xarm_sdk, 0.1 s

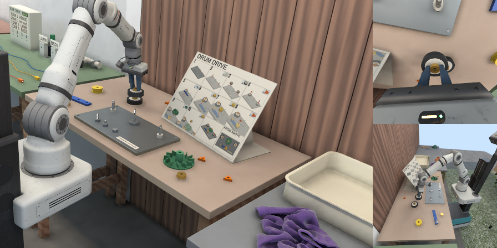R 666 154 85, 21 2 -98, -9 100 0, 24. Camera -731 -1004 706, 78 49 -39, 56 -82 11
arm.set_servo_cartesian([665.7, 153.5, 84.6, 179.9, 11.9, -174.9])
arm.set_gripper_position(183)

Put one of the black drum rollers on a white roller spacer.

arm.set_servo_cartesian([609.2, 157.2, 97.3, 180.0, 11.5, -174.9])
arm.set_gripper_position(0)
